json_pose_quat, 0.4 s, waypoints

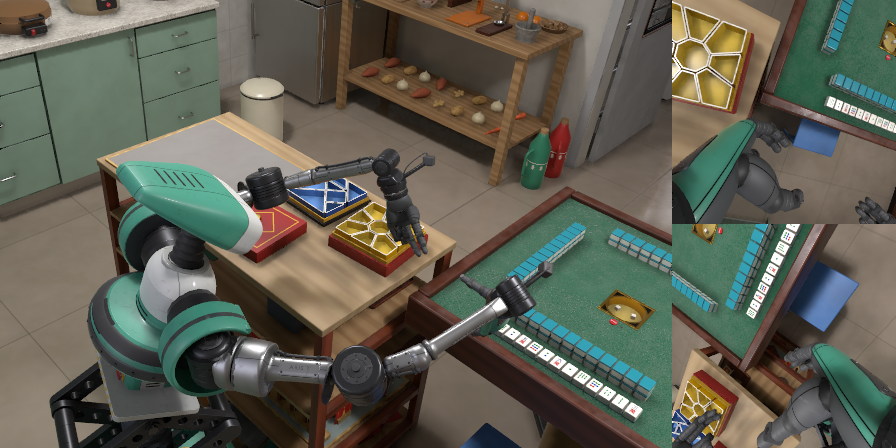R 666 -280 196, -5 94 -35, 37 -31 -88, 96, tips 15 -12 123, 21 106 124, 4 106 125, -13 107 122, -28 104 102. L 662 -65 190, 1 -86 -51, -35 -48 80, 60, tips 14 -9 125, 24 -84 125, 6 -84 125, -10 -40 66, -21 -39 60. Base. Camera -144 -1143 1194, 38 72 -58, 90 -43 6
{"right": {"position": [0.666, -0.280, 0.196], "rotation": [0.565, -0.803, -0.167, -0.088], "gripper": 0.096, "thumb": [0.015, -0.012, 0.123], "index": [0.021, 0.106, 0.124], "middle": [0.004, 0.106, 0.125], "ring": [-0.013, 0.107, 0.122], "little": [-0.028, 0.104, 0.102]}, "left": {"position": [0.662, -0.065, 0.190], "rotation": [0.486, 0.855, -0.153, 0.096], "gripper": 0.060, "thumb": [0.014, -0.009, 0.125], "index": [0.024, -0.084, 0.125], "middle": [0.006, -0.084, 0.125], "ring": [-0.010, -0.040, 0.066], "little": [-0.021, -0.039, 0.060]}, "base": [0.000, 0.000, 0.000]}

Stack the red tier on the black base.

{"right": {"position": [0.683, -0.263, 0.180], "rotation": [0.598, -0.780, -0.136, -0.119]}, "left": {"position": [0.672, -0.110, 0.185], "rotation": [0.586, 0.791, -0.070, 0.165], "thumb": [0.015, -0.009, 0.125]}}
